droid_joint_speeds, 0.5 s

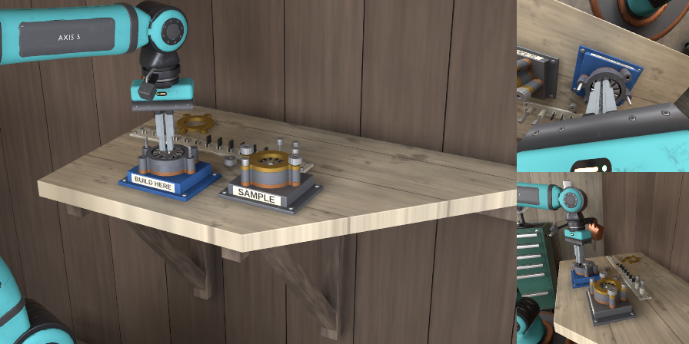R joints 25 -26 124 0 82 -51, 358 -138 90, 0 0 -100, -44 90 0, 3. Camera -925 -918 712, 83 38 -42, 41 -91 -2

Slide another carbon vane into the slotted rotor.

[0.00, 0.00, 0.04, 0.00, -0.04, 0.00, 1.00]
